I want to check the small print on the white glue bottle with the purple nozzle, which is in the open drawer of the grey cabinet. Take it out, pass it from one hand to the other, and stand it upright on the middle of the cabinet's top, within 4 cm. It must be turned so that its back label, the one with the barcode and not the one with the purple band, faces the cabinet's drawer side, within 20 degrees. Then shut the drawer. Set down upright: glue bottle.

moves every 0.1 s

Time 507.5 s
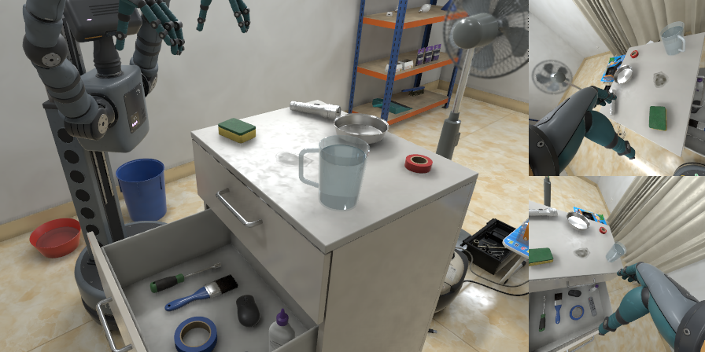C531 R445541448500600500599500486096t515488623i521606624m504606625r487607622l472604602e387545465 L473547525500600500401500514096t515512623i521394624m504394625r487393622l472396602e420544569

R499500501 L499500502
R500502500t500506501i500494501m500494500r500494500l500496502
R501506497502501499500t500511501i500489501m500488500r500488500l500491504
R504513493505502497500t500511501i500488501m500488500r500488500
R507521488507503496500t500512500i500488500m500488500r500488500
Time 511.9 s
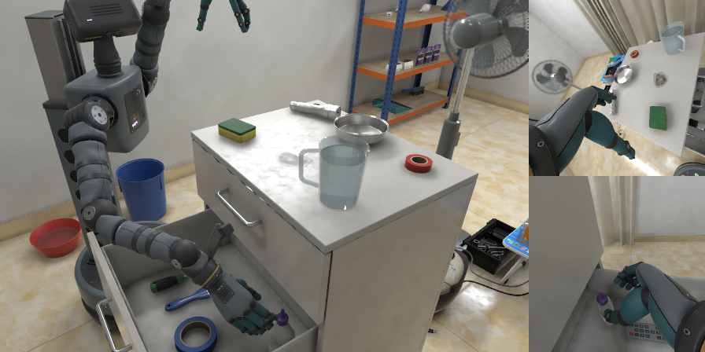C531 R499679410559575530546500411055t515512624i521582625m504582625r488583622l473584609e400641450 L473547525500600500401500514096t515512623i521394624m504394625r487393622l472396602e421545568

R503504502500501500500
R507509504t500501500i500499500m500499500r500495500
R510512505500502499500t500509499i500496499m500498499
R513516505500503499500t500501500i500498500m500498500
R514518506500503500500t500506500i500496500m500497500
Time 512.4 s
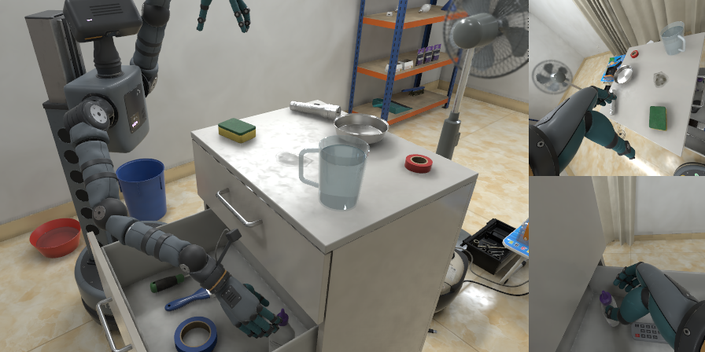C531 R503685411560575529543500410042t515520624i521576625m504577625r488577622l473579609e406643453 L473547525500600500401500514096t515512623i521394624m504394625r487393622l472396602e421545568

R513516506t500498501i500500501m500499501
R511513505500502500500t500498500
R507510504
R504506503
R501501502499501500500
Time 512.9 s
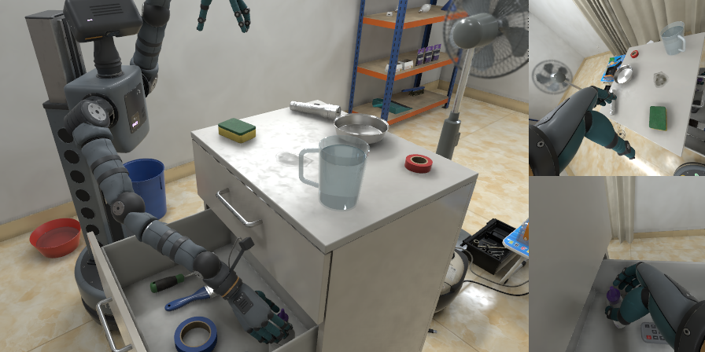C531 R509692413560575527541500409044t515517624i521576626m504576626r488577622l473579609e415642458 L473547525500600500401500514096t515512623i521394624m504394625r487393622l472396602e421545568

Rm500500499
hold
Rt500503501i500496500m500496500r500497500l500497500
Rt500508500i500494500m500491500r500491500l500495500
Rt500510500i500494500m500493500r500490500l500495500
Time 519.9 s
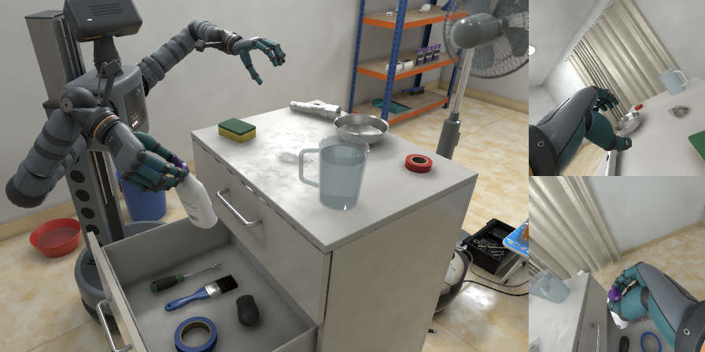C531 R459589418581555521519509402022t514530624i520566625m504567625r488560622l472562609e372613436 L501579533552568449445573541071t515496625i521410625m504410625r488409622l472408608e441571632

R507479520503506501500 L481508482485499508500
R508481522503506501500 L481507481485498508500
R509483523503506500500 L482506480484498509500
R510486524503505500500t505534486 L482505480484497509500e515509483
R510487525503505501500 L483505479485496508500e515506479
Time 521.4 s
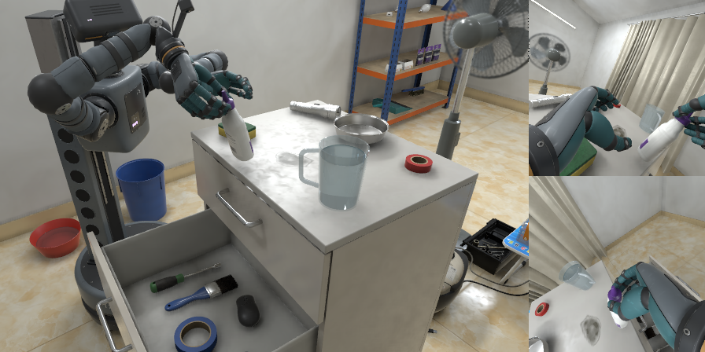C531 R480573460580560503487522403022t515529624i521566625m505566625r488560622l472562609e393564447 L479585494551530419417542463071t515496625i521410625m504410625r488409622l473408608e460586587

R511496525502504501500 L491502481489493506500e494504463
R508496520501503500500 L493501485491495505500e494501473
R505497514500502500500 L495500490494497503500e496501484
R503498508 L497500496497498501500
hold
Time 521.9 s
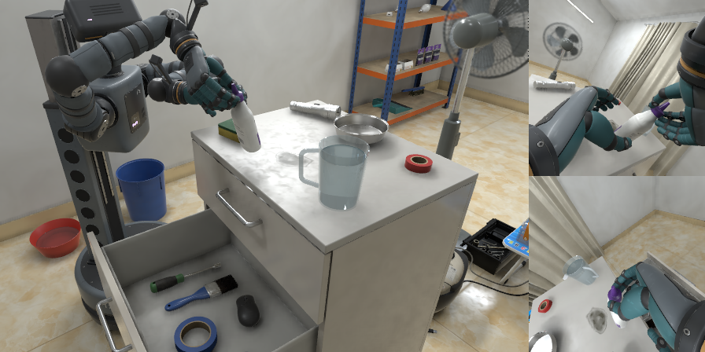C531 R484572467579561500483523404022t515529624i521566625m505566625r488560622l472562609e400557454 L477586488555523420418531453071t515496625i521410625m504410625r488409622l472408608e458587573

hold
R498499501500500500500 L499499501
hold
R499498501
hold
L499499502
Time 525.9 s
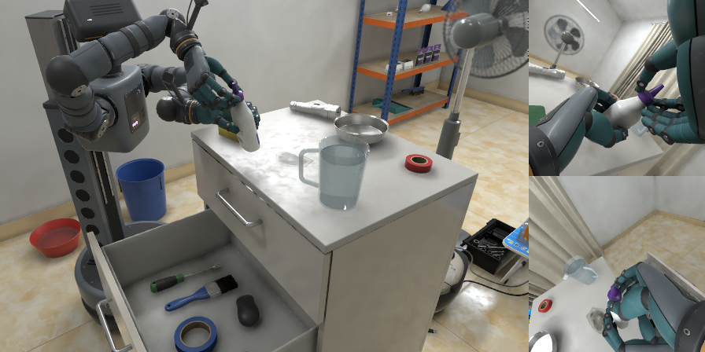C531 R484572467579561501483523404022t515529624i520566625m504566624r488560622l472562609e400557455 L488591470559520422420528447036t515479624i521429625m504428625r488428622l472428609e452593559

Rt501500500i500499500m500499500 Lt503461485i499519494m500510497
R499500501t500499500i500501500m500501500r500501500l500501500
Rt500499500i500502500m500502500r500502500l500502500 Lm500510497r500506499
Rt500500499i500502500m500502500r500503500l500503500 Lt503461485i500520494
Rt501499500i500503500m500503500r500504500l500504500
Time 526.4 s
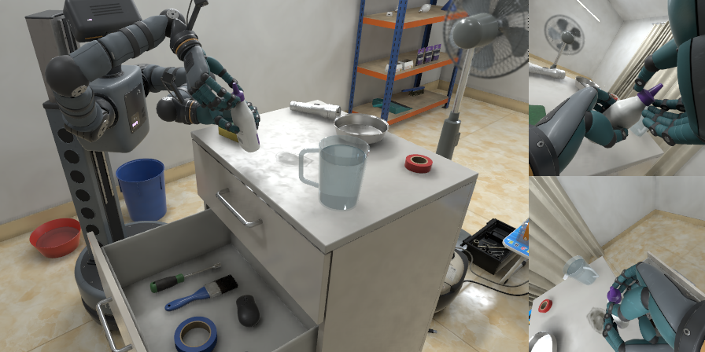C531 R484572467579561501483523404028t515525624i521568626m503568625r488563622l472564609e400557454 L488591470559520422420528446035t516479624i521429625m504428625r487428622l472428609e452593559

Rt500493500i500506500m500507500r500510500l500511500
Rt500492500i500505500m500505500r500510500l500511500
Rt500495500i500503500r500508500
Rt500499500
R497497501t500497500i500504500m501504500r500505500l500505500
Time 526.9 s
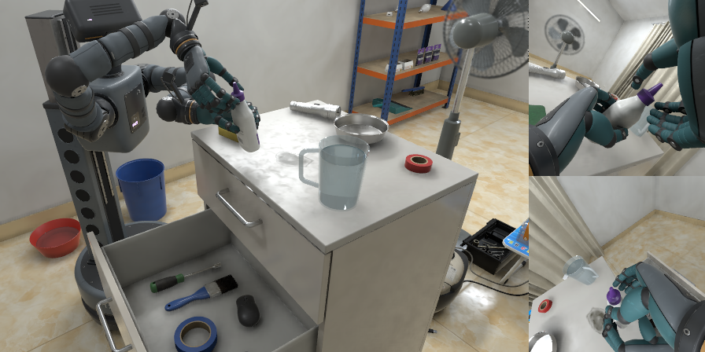C531 R484572467579561500483523404040t515519624i521573626m503574625r488574622l472576609e400557454 L488591470559520422420528446035t516479624i521429625m504428625r487428622l472429609e452593559

R495494501i500505500m501505500r500505500l500505500
R490489500
R485484499t500498500m500502500 L500499502
R483486496501499501500 L503497504
R484494492502496502500 L507496506499501501500
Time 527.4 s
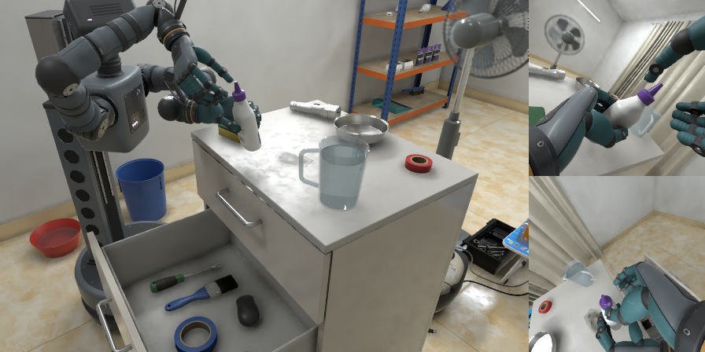C531 R477566465578562502484524404048t515515624i521578626m504578625r488578622l472580609e395556454 L489590471559520422420527446035t516479624i521429625m504428625r487428622l472429609e453593559

R486508486503493503500 L512494509499502501500
R489524480504490504500 L517492513498502501500
R491534476504488504500 L520490514498502502500e508496518
R490539474504487504500 L521491514498503502500e508496519
R487541474505487504500t500506500i500494500m500495500r500495500l500494500 L522491513497503502500e507499516
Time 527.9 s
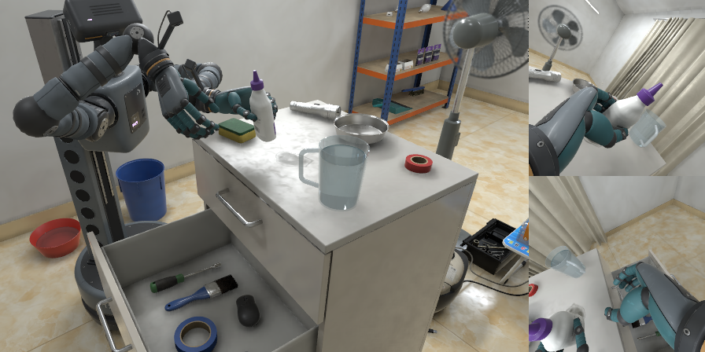C531 R471582453571566523503531405048t515515624i521578626m504578625r488578622l472580609e386573441 L500587477555519418417523450035t516479624i521429625m504428625r487428622l472429609e457591568

R485540474505487504500 L523492512497502502500e505500512
R482539474504488504500i500494500r500495500 L522493510497501502500
R480537475504488503500t500505500i500494500m500495500r500494500l500495500 L521494509498501502500t501461485l500502500
R477536478503488503500t500504500i500494500r500494500l500495500 L521496508498501503500
R474536480502489503500t500504500i500494500m500496500r500494500l500495500 L519498507497501503500
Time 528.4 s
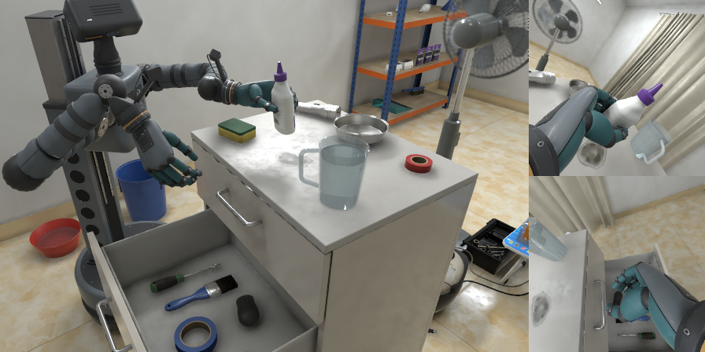C531 R460604440559568544522539411031t515523625i521568626m504570625r488569622l472571609e375601434 L512584481551518416414516451035t516479624i521429625m504428625r487428622l472429609e459592574

R471535482502490502500t500504500i500494500m500495500r500494500l500495500 L518499507498500502500
R470534484502491501500t500505500i500494500r500494500l500495500e482544510 L518501506498500502500
R468534487501492501500t500505500i500494500m500495500r500494500l500495500e480541514 L516502504498500502500
R466535489500493501500t500505500i500494500m500495500r500494500l501495500e481539517 L515503504498499502500
R466534492499494500500t500505500i500494500m500495500r500494500l501495500 L513503504498499502500
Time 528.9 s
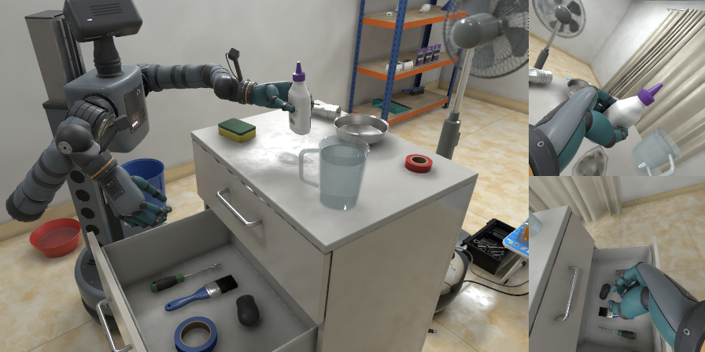C531 R443624431550567555535542416016t515530625i521559626m504563625r488560622l472563609e365626441 L522585484551517416414511450035t516479624i521429625m504428625r487428622l472429609e459594574

R466534494499494499500t500505500i500493500m500495500r500494500l500495500 L512505505498499502500
R465534495499495499500t500505500i500493500m500495500r500494500l500495500 L512506506498498502500e499501497
R465535496499496500500t500505500i500494499m500495500r500494500l500495500e473520527 L511506505499498502500
R464535498499496500500t500505500m500495500l500495500e471515528 L510506505499498502500
R464535499499497499500t500505500m500495500l500495500e477518531 L509508506499498502500
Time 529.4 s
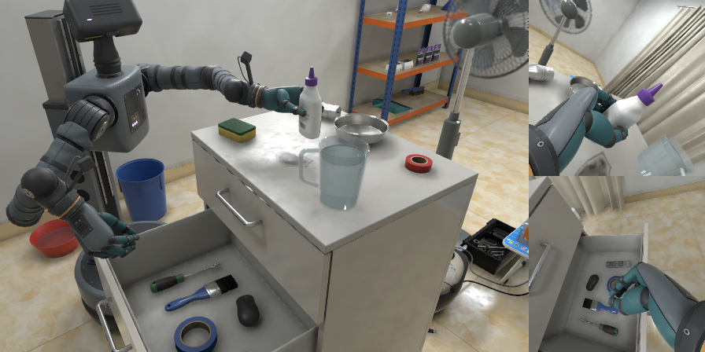C531 R423644429547567558543540419001t515537625i521550625m504556625r488551622l472556609e352642456 L529590486553517417415506447035t516479624i521429625m504428625r487428622l472429609e459595574

R465536500498497498500t500506500m500495500 L510508507499498501500
R465536501498497499500t500503499m499500500 L509507506499498501500
R465537503498498499500t501512496i500494498m500498499 L508508506499498501500
R465537503498499498500t501515494i499492497m500497498 L507508507499498501500
R466537503497499498500t500505499i500496499m500498500 L507508508499498501500
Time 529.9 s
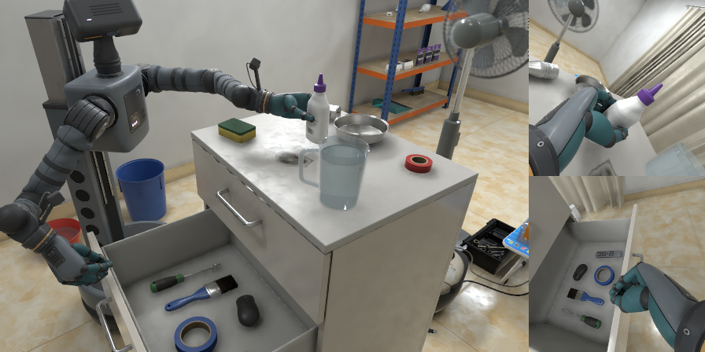C531 R404664429547567557547535419000t514543624i521551626m504552624r488551622l472553609e343651475 L534594489556517419417503444035t516479624i521429625m504428625r487428622l472429609e459598573

R466538504497498499500t501502499i499497499 L507508508499498501500
R468536505497499499500m500501500 L507509507499498502500
R472532504498499499500t501503499m501500500 L506507506499498501500
R477526503498499499500t501504499 L503505505
R485517502 L501503504500499500500
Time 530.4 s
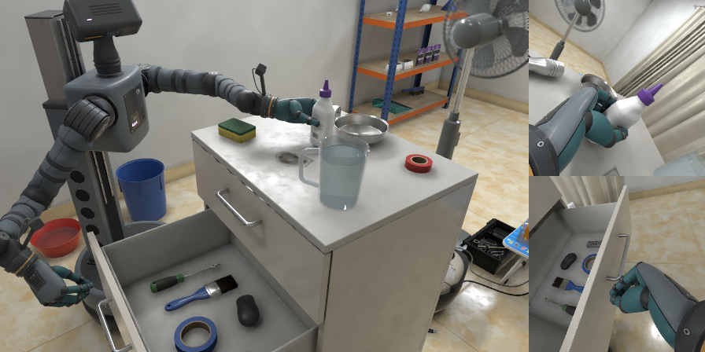C531 R389682431548568555550531419000t515541624i521551626m505552625r488551622l472553609e341654487 L538599492558516420419501442035t516479624i521429625m504428625r487428622l472429609e460601573

R492509502i500497499 L501501503
Rm499500500
R499500501
R499499501t501503499i500497499 Lt500461485l501503500
hold
hold
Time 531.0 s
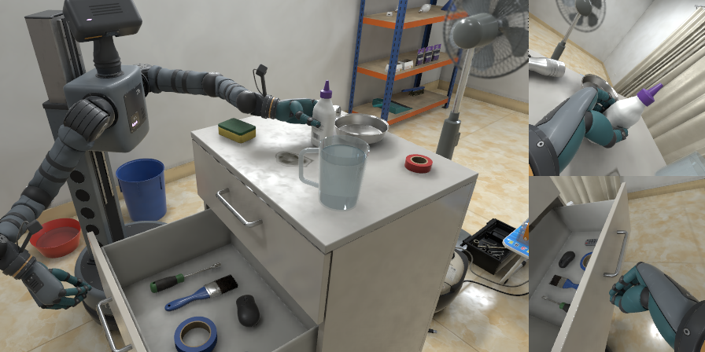C531 R387684431548569555550531419000t515541624i521551626m504552625r488551622l472553609e340654488 L538599492558517420419501441035t515479624i521429625m504428625r487428622l472429610e460601573

hold
R500500500 L499499502499500500500
hold
hold
L499498501
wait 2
L499501501501500500500
L499503501
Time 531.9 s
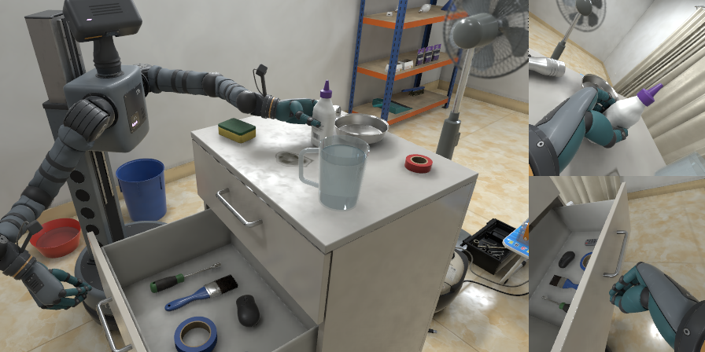C531 R388684431548569555550531419000t515541624i521551626m504552625r488551622l472553609e340654488 L538599492558517420419501441035t515479624i521429625m504428625r487428622l472429610e460601573

L499504501501500501500
L499504501
L499504501
L498504501
L499506501
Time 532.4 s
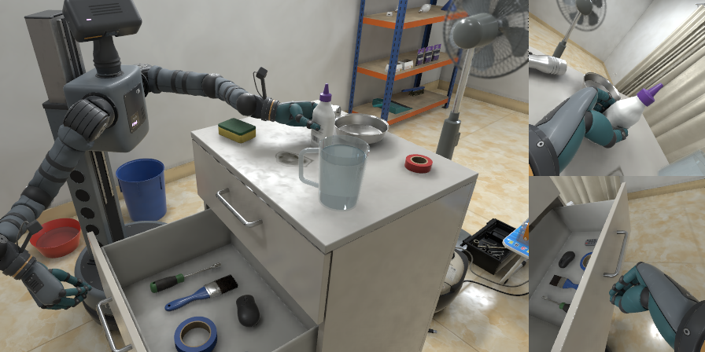C531 R387684431548569555550531419000t515541624i521551626m504552625r488551622l472553609e340654488 L538601492558517420419501441035t515479624i521429625m504428625r487428622l472429610e460602573

L500499501500500500500
hold
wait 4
Lt500473492i500513497m500506499r501504499l501502500
Lt500494499i500503500m500502500r500501500l500501500
Lt500501500i500499500m500499500r500499500l500499500
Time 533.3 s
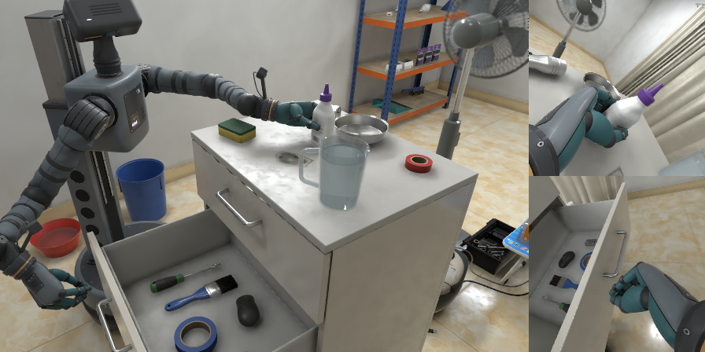C531 R388684431548569555550531419000t515541624i521551626m504552625r488551622l472553609e340654488 L538601492558517420419501441036t516479624i521429625m504428625r488428622l472429610e460602573

Lt500501500i500499500m500499500r500498500l500498500
Lt500501500i500498500m500498500r500498500l500497500
Lt500501500i500497500m500497500r500497500l500497500
Lt500507500i500493500m500493500r500494500l500492500
Rt501504499 Lt500512499i500488500m500488500r500489500l501490500
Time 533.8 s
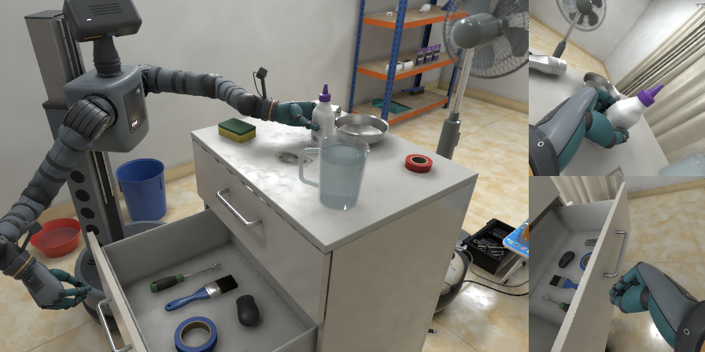C531 R388684431548569555550531419000t515541624i521551626m504552625r488551622l472553609e340654488 L538601492558517420419501441044t515484625i521424625m504424625r487424622l472424610e460602573

Li500489500m500489500r500489500l500487499
Lt500506500m500494500
Lt500501500i500498500
Ll500499500
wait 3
Rt501503499
hold
hold
R501499501
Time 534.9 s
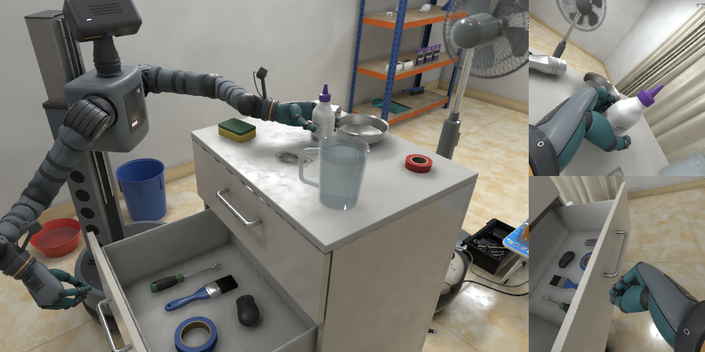C531 R388684431548569555550531419000t515542624i521551626m504552625r488551622l472553609e340654488 L538601492558517420419501441064t515493624i521414625m504414625r487413622l472411609e460602573

R505499503
R509499506
R513499508 L497499503
R516499509 L495498507
R520499511 L492497511
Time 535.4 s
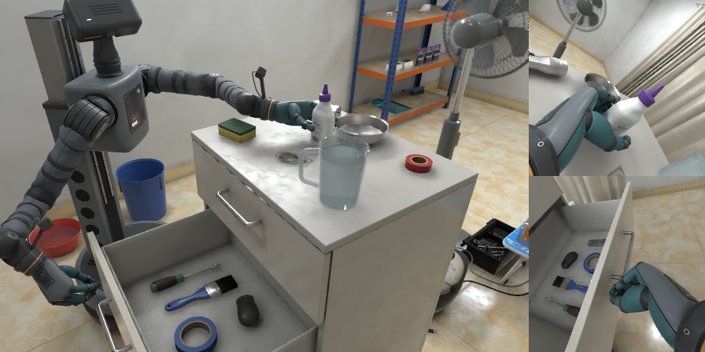C531 R393683434548569555550531419000t515542624i521551626m504552625r488551622l472553609e342655490 L537601493558517421419501441064t515493624i521414625m504414625r487413622l472411609e460602575

R524499514 L489496514e504505517
R530499519 L487494518e504509521
R534499522 L486493521
R536499524 L484492521
R538499525 L482490521
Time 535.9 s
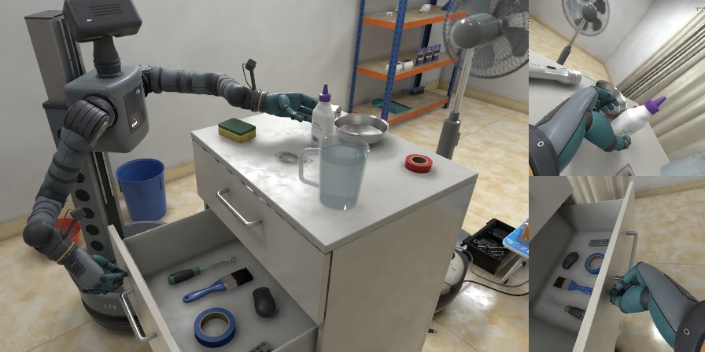C531 R409683443547569555549531419000t514541624i521551625m504552625r488551622l472553609e346660495 L530598502558517421419501441064t515493624i521414625m504414625r487413622l472411609e462605587

R539499525 L480488523
R539499525 L477485524e500506522
R540499525i500499500e512505505 L474483524e499512518
R540499525e502500497 L474484524e498508518
R539499525e496497488 L475486523
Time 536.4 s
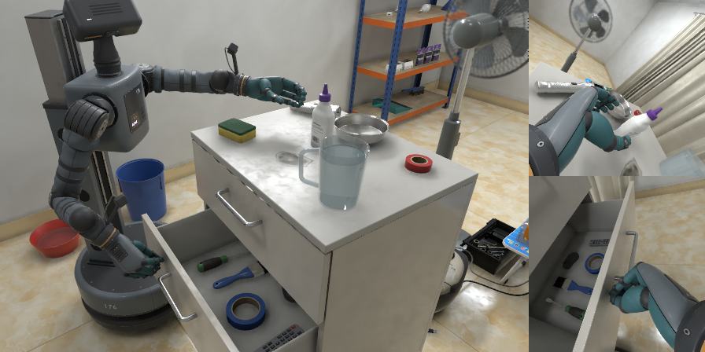C531 R430683456547569555549531419000t514541624i521550626m504552625r488551622l472553609e352662498 L517590515558517421419501441064t515493624i521414625m504414625r487413622l473411609e462608599

R538499525t501503498e497497482 L477488520
R538499525e502499479 L482491514
R538499525e508500477 L489494509
R536499525e517504483 L495497505
R533499523e524509494
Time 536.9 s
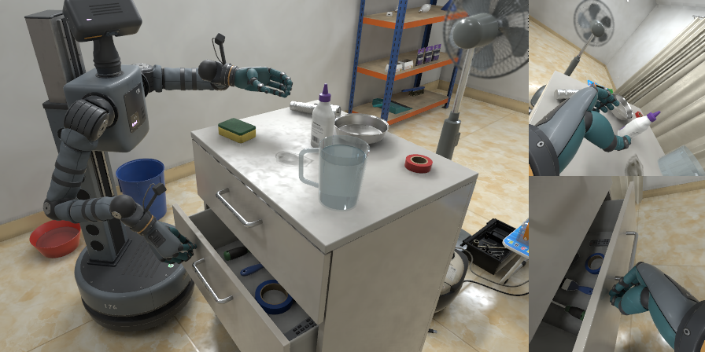C531 R450683469547569555549531419000t514541623i521550626m504552625r488551622l472553609e355662488 L509586522558517421419501441064t515493624i521414625m504414625r487413622l473411609e461607605

R529499519i501499499
R524499516
R520499514 L498499501
R516500512e513503496
R511499509e508500491
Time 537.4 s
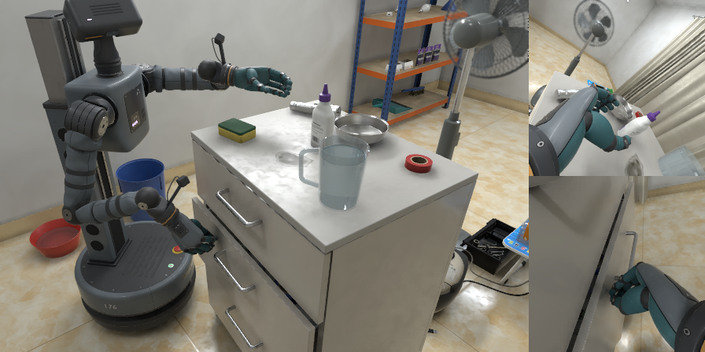C531 R463683477548569555549530419000t514541623i522551625m504552625r488551622l472553609e366666488 L509586522558517421419501441064t515493624i521414625m504414625r487413622l473411609e461607605

R508499506e506500493
R505500504
R503500503
Rt501503500i499498500
R501500502
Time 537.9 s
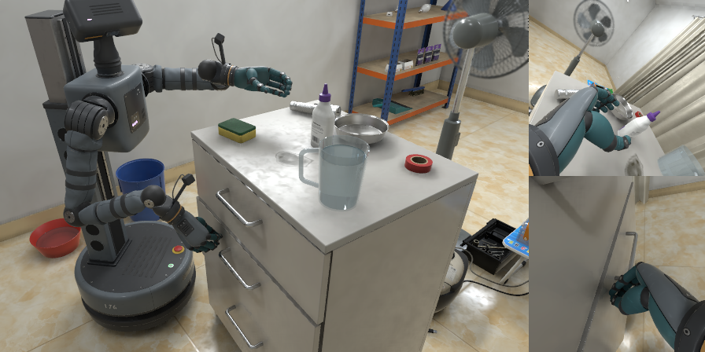C531 R465683479548569555549530419000t514541623i522551625m504552625r488551622l472553609e367666486 L509586522558517421419501441064t515493624i521414625m504414625r487413622l473411609e461607605

hold
hold
Ri500499499
R502501502
R503501503
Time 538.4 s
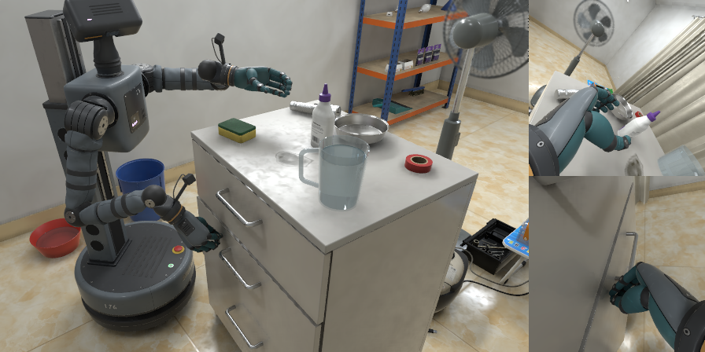C531 R466683479548569555550530419000t514541624i521551625m504552625r488551622l472553609e368666486 L509586522558517420419501441064t515493624i521414625m504414625r487413622l473411609e461607605

R504500504t501503499
R504500504
R504500504
R505500505
R506500506
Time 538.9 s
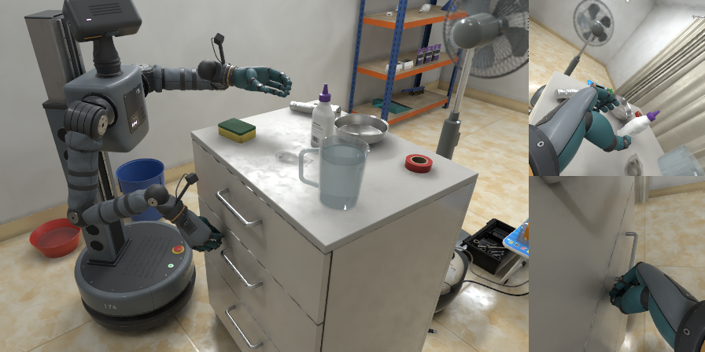C531 R467683480548569554549530418000t513540624i521549624m504552625r488551622l472553609e370667486 L509586522558517420419501441064t515493624i521414625m504414625r487413622l473411609e461607605

R499500501
R498500502
R500500502
R500500502500500500500t501503499 L498499500
hold
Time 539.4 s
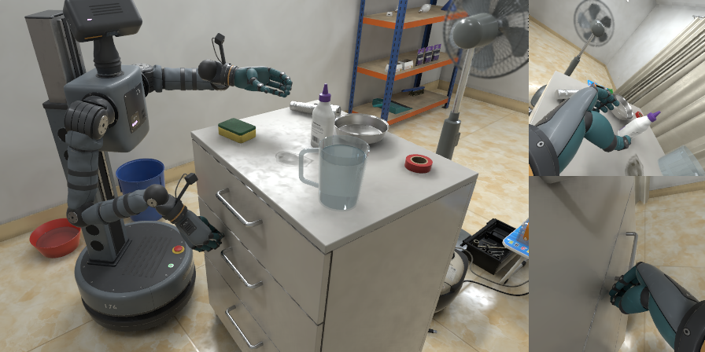C531 R467683480548569554549530418000t514541624i521550625m504552625r488551622l472553609e369667486 L509586522558517421419501441064t515493624i521414625m504414625r487413622l473411609e461607605

hold
R492500497t501502499i501501500m500501500r500501500l500501500
R482500492t501495500i501508501m500507500r500507500l499507501
R473500484t501485501i501513501m500513500r500517501l498513501
R469500481t501481501i500517501m500516500r500514500l500515500
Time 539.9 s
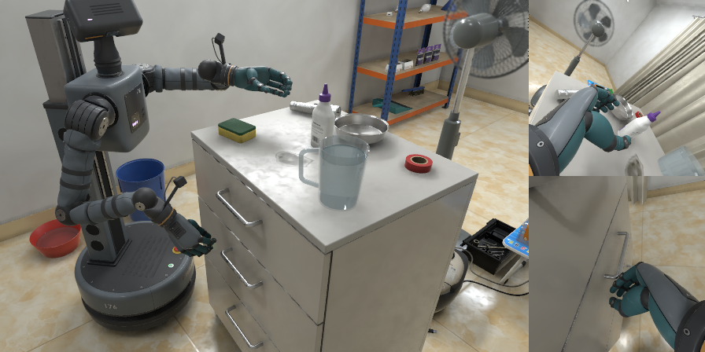C531 R459683475548569555549530418013t514533624i522560626m504561625r487562623l471562610e362665485 L509586522558517420419501441064t515493624i521414625m504414625r487413622l473411609e461607605

R470500481t500486500i499514500r500508499
R475500485r500506499l501508499
R486499492t500498500 L500500501
hold
R499500500t501501500i500499499l501501500
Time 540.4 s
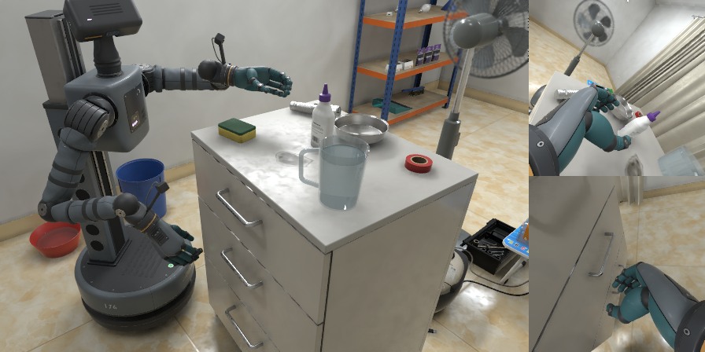C531 R450683469548569555550530419033t515523624i521571626m504570625r487570622l472572609e352660484 L509586522558517420419501441064t515493624i521414625m504414625r487413622l473411609e461607605

hold
Rt500501500i500499500
hold
hold
hold
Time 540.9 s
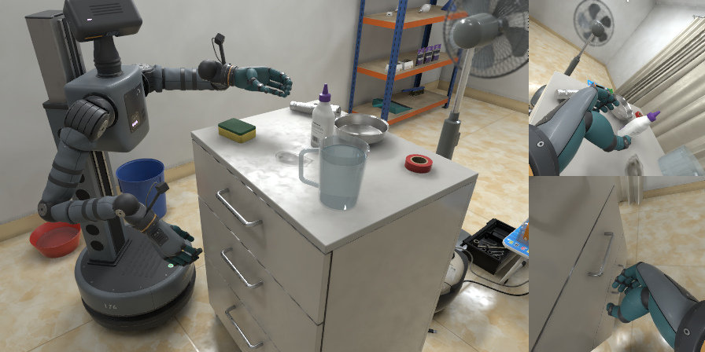C531 R450683469548569555549530419031t515524624i521570625m504570625r487570622l473573609e352660483 L509586522558517420419501441064t515493624i521414625m504414625r487413622l473411609e461607605

hold
hold
hold
hold
hold
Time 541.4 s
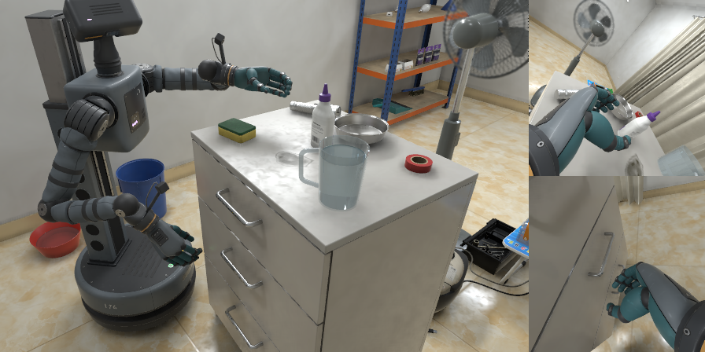C531 R450683469548569555549530419031t515524624i521570625m504570625r487570622l473573609e352660483 L509586522558517420419501441064t515493624i521414625m504414625r487413622l473411609e461607605

done
